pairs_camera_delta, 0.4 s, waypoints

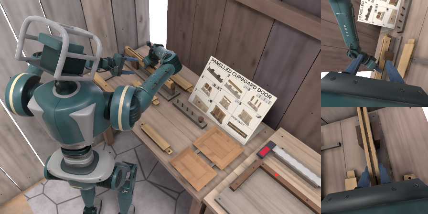R -81 -262 1657, -32 29 90, 76 -49 43, 24. L -143 -219 1412, 84 -1 55, -32 80 51, 67. Base. Camera 1170, 1 -66 -75

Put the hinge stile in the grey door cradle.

R: position x=+0 y=+5 z=+5 rotation rx=+0.0 ry=-0.1 rz=+0.0 grip=-11 | L: position x=+1 y=+0 z=+0 rotation rx=-0.1 ry=+0.3 rz=-0.1 | base forward=+0 left=+0 turn_left=+0.0
